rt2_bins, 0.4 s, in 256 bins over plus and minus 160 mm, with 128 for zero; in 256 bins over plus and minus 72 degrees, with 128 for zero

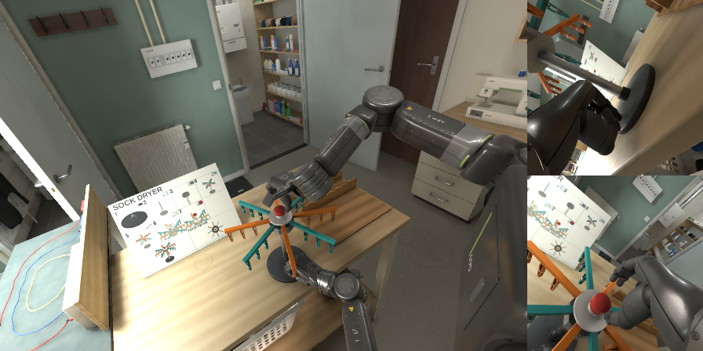R 510 -89 276, 23 -12 -97, 86 -43 26, 49, tips 9 15 124, 24 79 125, 7 79 125, -10 40 66, -21 39 60. L 459 -30 20, 63 23 -74, -75 41 -52, 0, tips 21 -44 80, 17 -51 125, 6 -43 75, -10 -40 66, -22 -38 60. Base. Camera 168 351 758, 55 -62 -56, -81 -57 -15

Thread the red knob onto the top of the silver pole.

0 147 137 128 128 128 128 138 131 128 128 128 128 128 128 128 128 128 128 128 128 128 128 128 129 128 128 128 128 255 128 128 128 128 128 128 128 128 128 128 128 128 128 128 128 128 128 128
